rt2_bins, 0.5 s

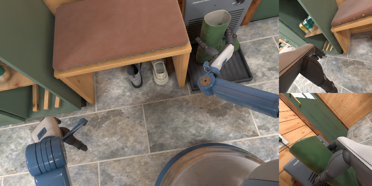R 464 -678 300, 78 -62 -9, -61 -78 13, 126, tips 20 -5 178, 29 145 178, 5 140 178, -18 139 173, -40 140 150. L 664 111 417, 0 0 -100, -100 0 0, 136, tips 21 15 175, 30 -148 177, 6 -149 178, -18 -150 173, -40 -147 146. Camera 284 -25 1112, 34 -21 -92, -79 -60 -15

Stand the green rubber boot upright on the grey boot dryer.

0 134 121 128 128 128 120 46 128 128 128 128 128 128 128 128 128 127 127 128 128 128 128 128 128 128 128 128 128 0 128 128 128 128 128 128 128 128 128 128 128 128 128 128 128
